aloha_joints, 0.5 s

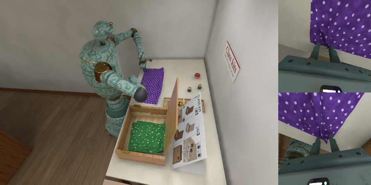R joints 85 40 -121 141 -154 89 58, 251 -156 34, 1 0 -100, 41 -91 0, 30. L joints 94 48 -122 125 87 -89 94, 359 252 31, 6 20 -98, -29 -93 -20, 30. Torso joints 325. Base. Camera 362 -1029 959, -6 71 -70, 99 -5 -14
[1.632, 0.846, -2.132, 2.184, 1.519, -1.548, 1.632, 0.27, 1.491, 0.699, -2.110, 2.453, -2.679, 1.545, 1.016, 0.27, 0.325, 0.000, 0.000, 0.000]

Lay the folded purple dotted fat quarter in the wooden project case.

[1.761, 0.855, -2.107, 2.255, 1.679, -1.577, 1.635, 0.47, 1.590, 0.691, -1.981, 2.475, -2.495, 1.608, 1.000, 0.46, 0.326, 0.000, 0.000, 0.000]
